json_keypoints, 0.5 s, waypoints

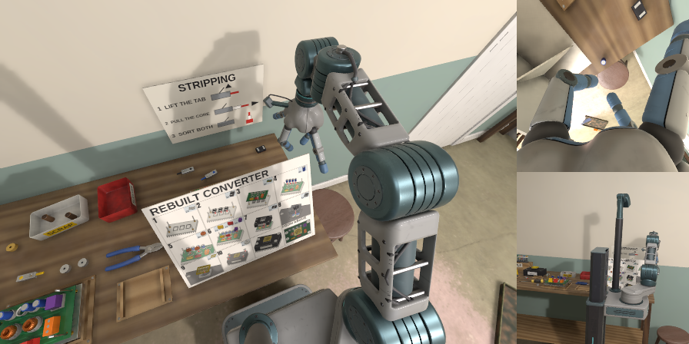R 218 576 200, 0 -3 -100, 99 16 -1, 28, tips 0 -24 157, 124 0 138, 0 23 157, -124 0 138. Base. Head 70 58. Camera -37 229 696, 18 50 -85, 94 -34 0
{"arm": {"points": [218.3, 579.3, 320.1, 194.0, 572.1, 200.3, 241.7, 580.0, 200.0], "thumb": [0.0, -24.1, 157.2], "index": [123.7, 0.0, 138.4], "middle": [0.0, 23.2, 157.0], "ring": [-123.7, 0.0, 138.4]}, "base": [0.0, 0.0, 0.000], "head": [1.220, 1.012]}

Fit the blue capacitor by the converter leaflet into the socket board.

{"arm": {"points": [216.5, 587.5, 182.7, 193.5, 573.1, 63.3, 241.6, 580.9, 63.1], "thumb": [0.0, -23.5, 157.3], "index": [124.0, 0.0, 138.8], "middle": [0.0, 23.5, 157.1], "ring": [-123.2, 0.0, 138.5]}, "base": [0.1, 0.0, 0.000], "head": [1.219, 1.012]}
